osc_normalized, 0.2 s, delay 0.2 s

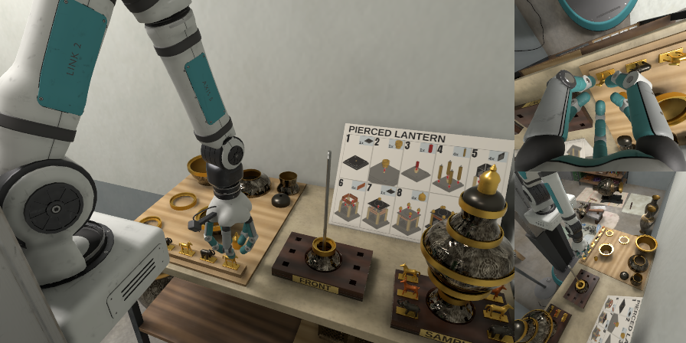R 371 -114 92, 0 0 -100, 96 28 0, 35, tips 0 -26 147, 25 -8 147, 15 21 146, -15 20 146, -24 -8 147. Base. Camera -187 -435 641, 80 36 -48, 38 -92 -5

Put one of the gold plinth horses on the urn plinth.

[0.006, -0.001, -0.101, 0.000, 0.000, 0.000, 0.55, 0.000, 0.000, 0.000, 0.000, 0.000, 0.000, 0.000, 0.000, 0.000, 0.000, 0.000, 0.000, 0.000, 0.000, 0.000, 0.000, 0.000, 0.000]
